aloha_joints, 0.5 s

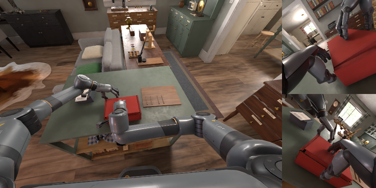R joints 43 21 -81 111 -3 -90 90, 447 101 101, 17 3 -98, 98 9 18, 77, tips 16 0 124, 28 93 126, 6 93 125, -16 90 121. L joints 50 47 -69 49 -38 66 83, 594 168 61, -10 -29 -95, -15 95 -28, 53, tips 17 -12 124, 27 -82 125, 6 -82 124, -16 -82 121. Torso joints 699. Base. Head -4 50. Camera 126 -5 649, 64 -4 -77, -7 -100 0
[0.866, 0.820, -1.209, 0.852, -0.656, 1.151, 1.441, 0.55, 0.017, -0.012, 0.124, 0.027, -0.082, 0.125, 0.006, -0.082, 0.124, -0.016, -0.082, 0.121, 0.744, 0.374, -1.420, 1.944, -0.059, -1.576, 1.572, 0.80, 0.016, 0.000, 0.124, 0.028, 0.093, 0.126, 0.006, 0.093, 0.125, -0.016, 0.090, 0.121, 0.699, 0.000, 0.000, 0.000, -0.070, 0.873]

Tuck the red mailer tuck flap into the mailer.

[0.867, 0.814, -1.210, 0.841, -0.654, 1.154, 1.437, 0.55, 0.017, -0.012, 0.124, 0.027, -0.082, 0.125, 0.006, -0.082, 0.124, -0.015, -0.081, 0.121, 0.721, 0.374, -1.538, 1.867, -0.248, -1.522, 1.689, 0.92, 0.017, -0.005, 0.123, 0.028, 0.098, 0.125, 0.006, 0.102, 0.124, -0.017, 0.098, 0.121, 0.699, 0.000, 0.000, 0.000, -0.070, 0.873]
